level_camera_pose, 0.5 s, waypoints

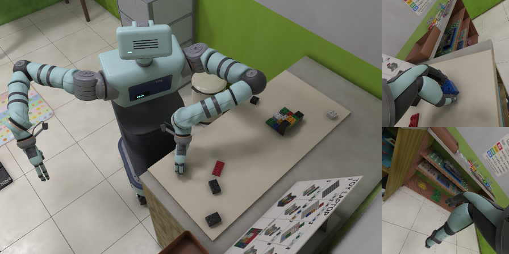R -577 1069 603, 0 100 0, 41 0 -91, 81, tips 13 -10 103, 18 89 104, 3 90 105. L -42 1048 596, 0 100 1, 3 -1 100, 26, tips 13 -20 104, 19 -59 105, 5 -59 105. Base. Camera 1892, 0 80 60, 100 0 0
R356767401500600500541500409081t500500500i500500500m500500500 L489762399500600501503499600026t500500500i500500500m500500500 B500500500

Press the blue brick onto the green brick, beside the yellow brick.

L504753401500600500493500600011t502475491i499513496m500512495
